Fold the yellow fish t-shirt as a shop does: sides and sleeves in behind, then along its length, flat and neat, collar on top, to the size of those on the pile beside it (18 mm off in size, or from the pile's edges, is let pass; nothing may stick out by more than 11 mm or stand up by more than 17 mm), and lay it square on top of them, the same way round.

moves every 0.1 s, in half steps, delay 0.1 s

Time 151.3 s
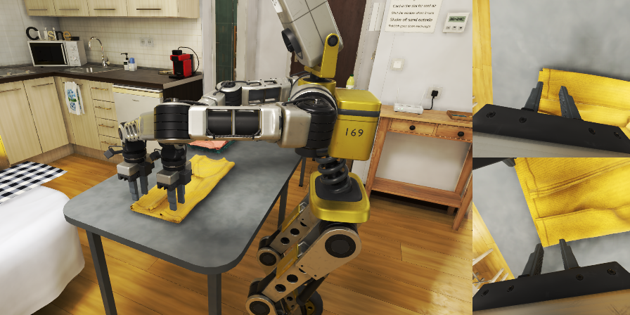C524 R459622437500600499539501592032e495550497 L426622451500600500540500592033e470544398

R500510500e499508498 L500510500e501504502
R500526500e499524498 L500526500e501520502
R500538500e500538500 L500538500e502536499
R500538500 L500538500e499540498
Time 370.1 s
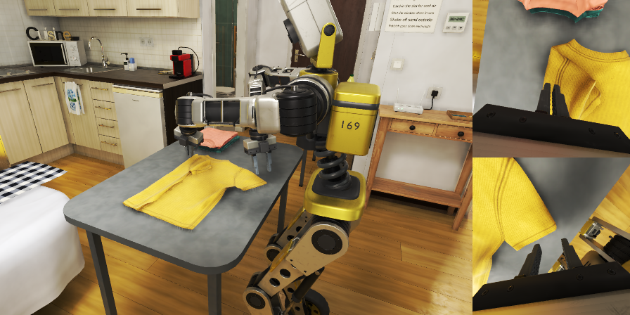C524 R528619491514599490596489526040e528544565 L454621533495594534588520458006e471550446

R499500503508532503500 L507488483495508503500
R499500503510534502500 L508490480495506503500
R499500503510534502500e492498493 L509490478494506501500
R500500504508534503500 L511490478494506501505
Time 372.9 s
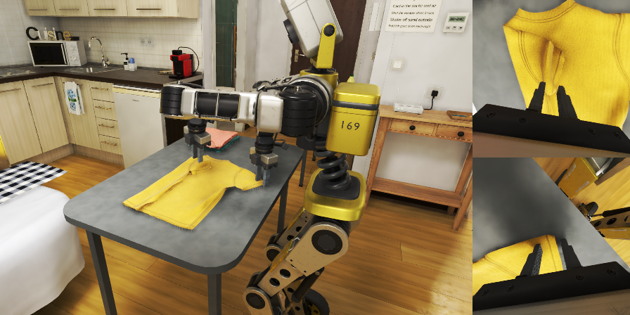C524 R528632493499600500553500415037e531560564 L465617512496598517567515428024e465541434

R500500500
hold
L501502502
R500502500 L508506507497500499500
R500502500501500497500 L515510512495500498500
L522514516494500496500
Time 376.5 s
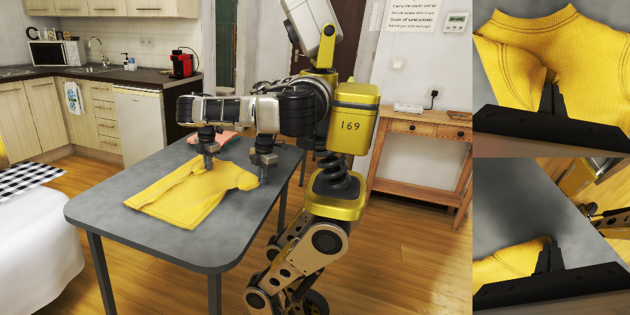C524 R528632493500600500553500415003e530560563 L475631518502600507568504427002e472550447

hold
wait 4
L502498499
L505494497
L508490494501498502500
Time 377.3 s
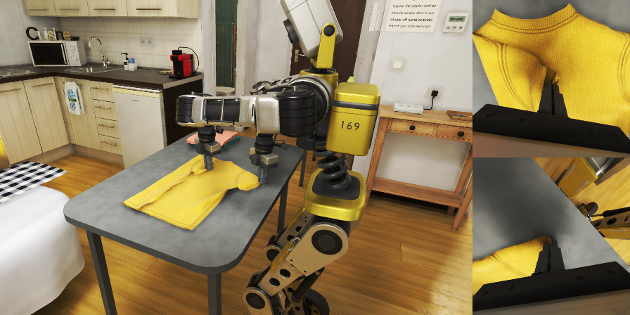C524 R528632493500600500553500415003e530560563 L476630518502600507568504427002e471550446

L510490493
L512494492
L513496491
L516498487
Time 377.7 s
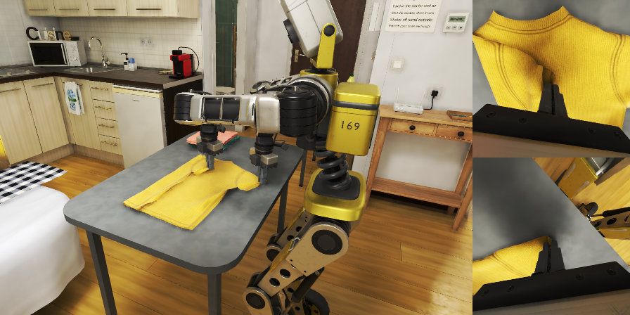C524 R528632493500600500553500415003e530560563 L478628516501600507568505427002e470548445

L516500487
L516502487
L515502490
L515504490
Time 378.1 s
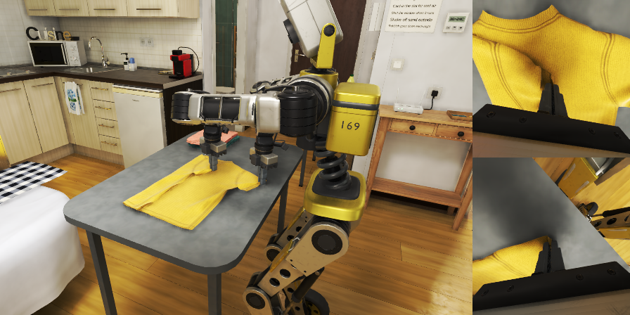C524 R528632493500600500553500415003e530560563 L482629513501600507568505427002e469547443

L512504489
L511504490
L508504494
L505504497
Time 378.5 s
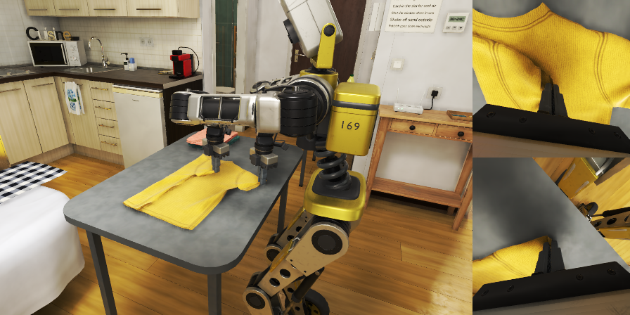C524 R528632493500600500553500415003e530560563 L484629511501600507568505427002e469547442

hold
hold
hold
L500502500500500500510
L502502499500502500522
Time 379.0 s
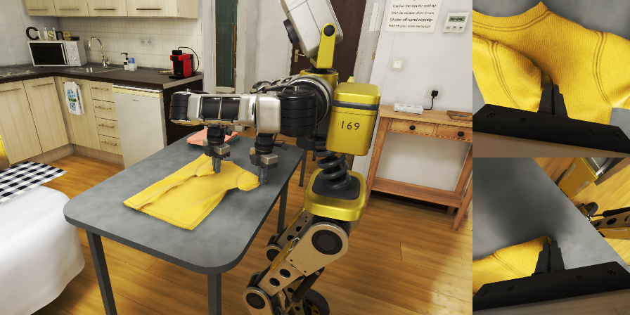C524 R528632493500600500553500415003e530560563 L484630511501600507568504427003e469547442

L504504495
L508504494
L512502489
L515500486
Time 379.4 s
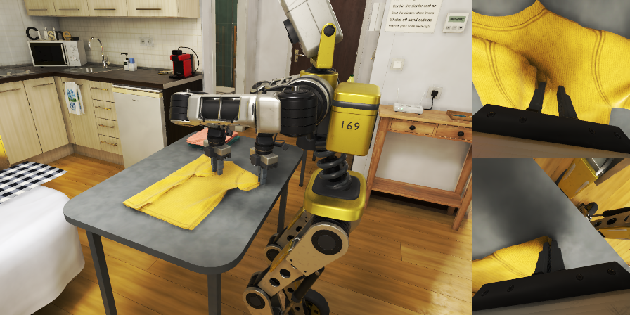C524 R528632493500600500553500415003e530560563 L485630510501600507568505427024e468547441

L517498485
L515494486
L511488490
L504484495499500498503
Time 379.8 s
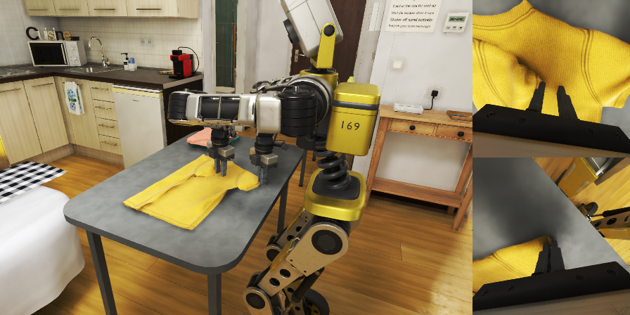C524 R528632493500600500553500415003e530560563 L489630507501600507568505427024e467546440

L501480497e496482493
L499476494e495480491
L500474491e494482488
L500474487500498500500e493480486
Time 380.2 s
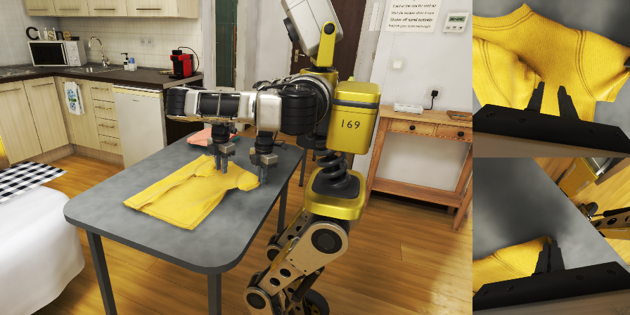C524 R528632493500600500553500415003e531560563 L489625505502600507568504427027e466542438

L499476480500496500500
L497476472498494501503
L496476457496492500500
L494474440496490500500
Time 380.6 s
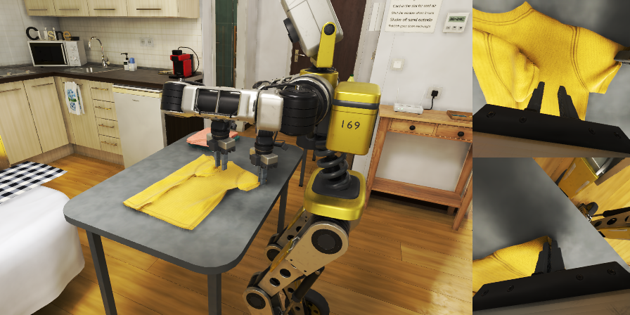C524 R528632493500600500553500415003e530560563 L489619500501600506570504429030e464538433

L490474424496488500500
L488476410496488500500
L486480402496488500500
L484484398496486500504
